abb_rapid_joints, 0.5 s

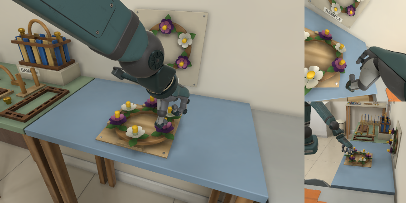R joints 48 5 124 13 0, 393 -350 103, 1 0 -100, 66 -75 1, 24, tips 16 20 107, 17 74 107, 6 44 68. Torso joints 487. Base. Camera -1 -280 407, 85 -4 -52, -4 -100 2
MoveAbsJ [48.3,5.4,123.8,13.4,0.3], vmax, fine, tool0;
g_MoveTo 23.8;
Set_thumb [16.5,20.2,107.1];
Set_index [16.6,74.4,107.2];
Set_middle [6.5,43.6,68.0];
Set_torso [486.8];
Set_base [0.0,0.0,0.0];

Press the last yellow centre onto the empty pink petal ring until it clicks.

MoveAbsJ [56.6,-0.7,124.1,19.5,0.2], vmax, fine, tool0;
g_MoveTo 32.0;
Set_thumb [16.1,14.7,108.6];
Set_index [16.0,79.6,108.9];
Set_middle [6.5,43.6,73.0];
Set_base [-0.1,0.0,0.0];
